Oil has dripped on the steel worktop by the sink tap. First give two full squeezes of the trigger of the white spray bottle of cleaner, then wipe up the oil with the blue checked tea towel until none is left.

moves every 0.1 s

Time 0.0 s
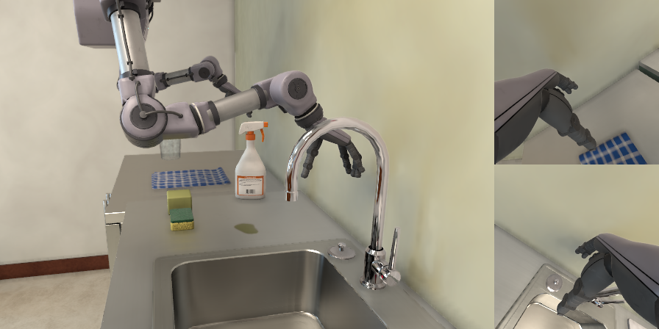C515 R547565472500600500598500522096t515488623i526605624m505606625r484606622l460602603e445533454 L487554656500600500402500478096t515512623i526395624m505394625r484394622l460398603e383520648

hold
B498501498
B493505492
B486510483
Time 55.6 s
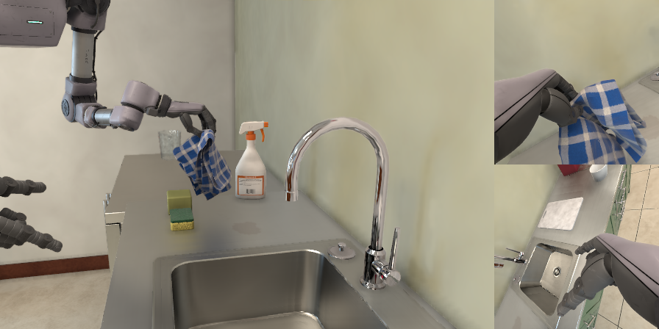C515 R427555378558546567542553426071t515488623i526603625m505543574r489540566l473538560e339523431 L470554529548587513416549477000t517456621i522441626m505442626r489449622l471449609e364537568

L500500500
hold
L500500501
hold
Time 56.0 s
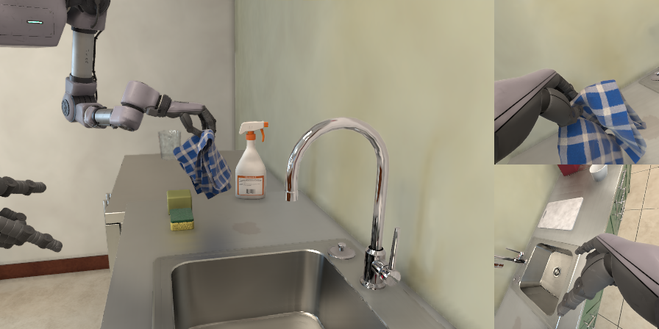C515 R427555378558546567542553426071t515488623i526603625m505543574r489540566l473538560e339523431 L470554529548587513416549477000t517456621i522441626m505442626r489449622l471449609e364537568

L499500501
hold
hold
hold
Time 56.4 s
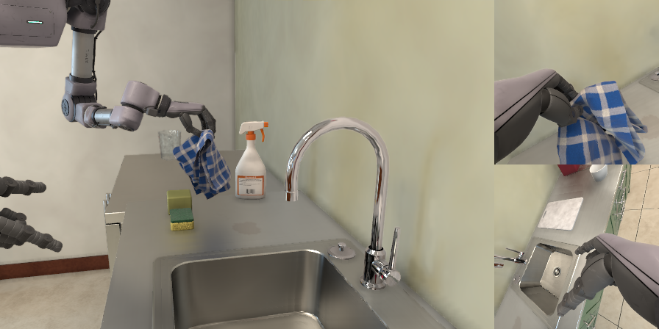C515 R427556378558546567542553426071t515488623i526603625m505543574r489540566l473538560e339523431 L470554529548587513416549477000t517456621i522441626m505442626r489449622l471449609e363537568

hold
hold
hold
hold
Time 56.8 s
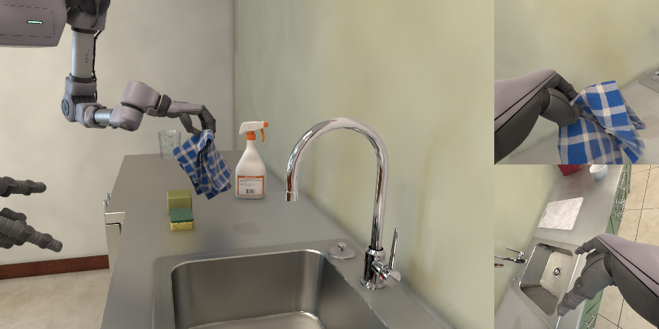C515 R427555378558546567542553426071t515488623i526603625m505543574r489540566l473538560e339523431 L470554529548587513416549477000t517456621i522441626m505442626r489449622l471449609e363537568

hold
hold
hold
hold
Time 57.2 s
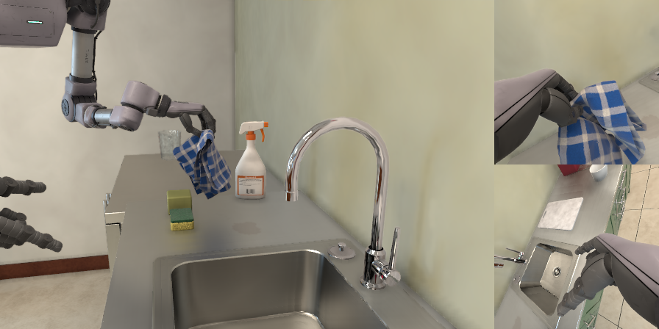C515 R427555378558546567542553426071t515488623i526603625m505543574r489540566l473538560e339523431 L470554529548587513416549477000t517456621i522441626m505442626r489449622l471449609e364537568

hold
hold
hold
hold
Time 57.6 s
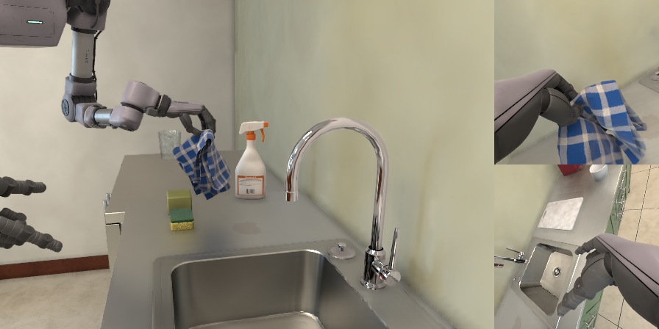C515 R427556378558546567542553426071t515488623i526603625m505543574r489540566l473538560e339523431 L470554529548587513416549477000t517456621i522441626m505442626r489449622l471449609e364537568

hold
hold
hold
hold
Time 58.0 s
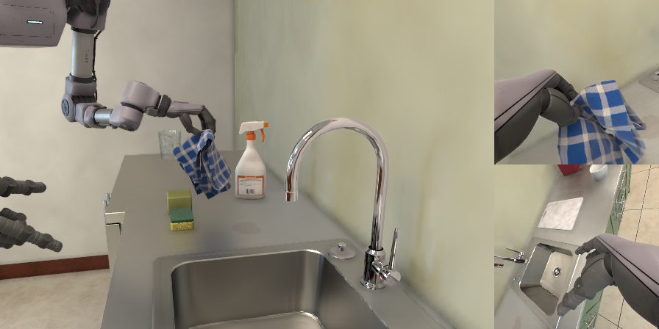C515 R427556378558546567542553426071t515488623i526603625m505543574r489540566l473538560e339523431 L470554529548587513416549477000t517456621i522441626m505442626r489449622l471449609e364537568

hold
hold
hold
hold
